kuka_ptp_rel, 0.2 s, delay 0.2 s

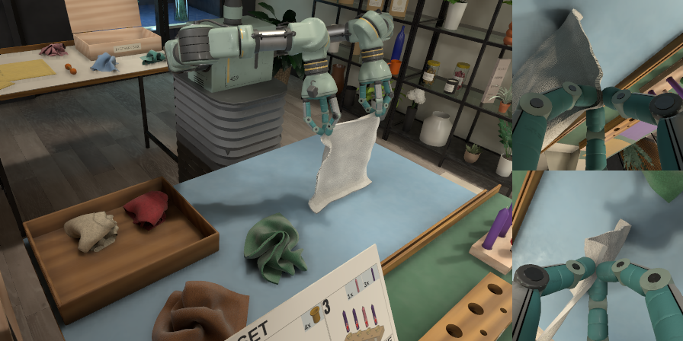R joints 113 24 -96 90 -120 101 30, 596 -95 246, 37 0 -93, -92 -9 -37, 1, tips 0 -11 145, 4 5 143, -7 4 143. L joints 109 29 -89 92 -128 108 105, 596 131 247, 38 0 -93, 21 97 9, 6, tips 0 12 144, 10 -2 143, -8 -7 144. Torso joints 285. Base. Camera 1205 -825 712, -65 54 -54, 61 79 6

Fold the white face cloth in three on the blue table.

R: PTP_REL {A1 -1.12, A2 1.18, A3 0.29, A4 4.24, A5 -0.75, A6 0.00, A7 3.81}
R: GRIP(0.0)
L: PTP_REL {A1 -1.10, A2 1.03, A3 -0.01, A4 4.00, A5 -0.51, A6 0.39, A7 2.66}
L: GRIP(0.0)
